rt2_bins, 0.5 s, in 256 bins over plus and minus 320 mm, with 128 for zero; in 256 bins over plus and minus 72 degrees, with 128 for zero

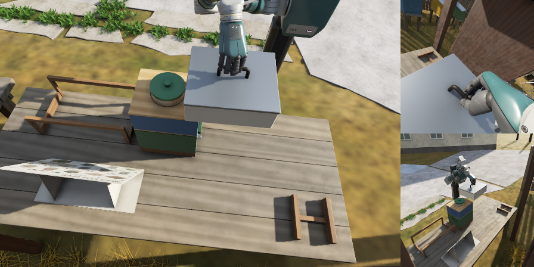R 596 -320 511, -1 4 -100, 97 25 0, 3, tips 16 37 124, 21 56 126, 5 54 124, -13 51 121, -28 51 110. Base. Camera 1147 -398 1052, -50 0 -87, -10 99 5

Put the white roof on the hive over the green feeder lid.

0 122 82 140 128 128 125 255 128 128 128 128 128 128 128 128 128 128 128 128 128 128 128 128 128 128
